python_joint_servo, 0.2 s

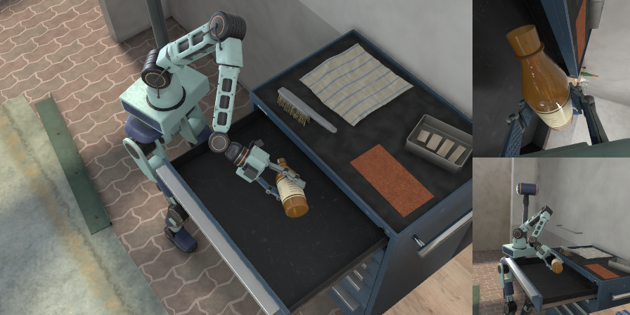R joints -29 46 -60 121 133 64 -58, 660 -89 1068, 87 17 -45, 34 46 82, 69. Torso joints 403. Camera 1181 -871 2607, -40 42 -82, 79 61 -7
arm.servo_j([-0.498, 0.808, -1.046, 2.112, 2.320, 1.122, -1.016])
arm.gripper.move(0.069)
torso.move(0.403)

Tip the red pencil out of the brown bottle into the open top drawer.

arm.servo_j([-0.501, 0.806, -1.048, 2.113, 2.321, 1.119, -1.015])
arm.gripper.move(0.063)
